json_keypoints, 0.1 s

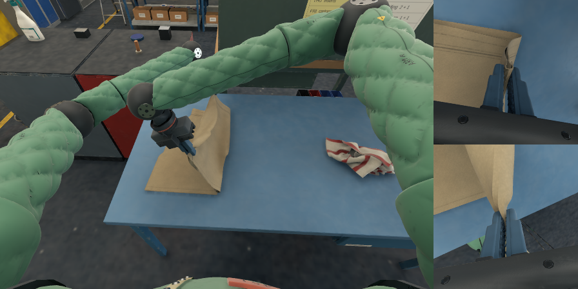R 523 83 1026, -2 -41 -91, -5 -91 42, 4. L 943 18 939, -1 -41 -91, -4 -91 41, 7. Base. Head 0 50. Camera 145 3 1522, 63 0 -77, 0 -100 0
{"right": {"points": [526.1, 132.7, 1135.1, 523.7, 93.8, 1021.0, 522.6, 72.0, 1030.9]}, "left": {"points": [944.3, 67.2, 1048.2, 942.1, 5.4, 944.5, 943.3, 30.1, 933.3]}, "base": [0.0, 0.0, 0.000], "head": [0.001, 0.872]}

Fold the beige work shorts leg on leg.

{"right": {"points": [526.7, 172.1, 1116.2, 524.6, 130.7, 1002.9, 523.6, 108.0, 1014.1]}, "left": {"points": [944.4, 91.7, 1035.0, 942.1, 26.8, 933.2, 943.3, 51.7, 921.1]}, "base": [-0.1, -0.1, 0.000]}
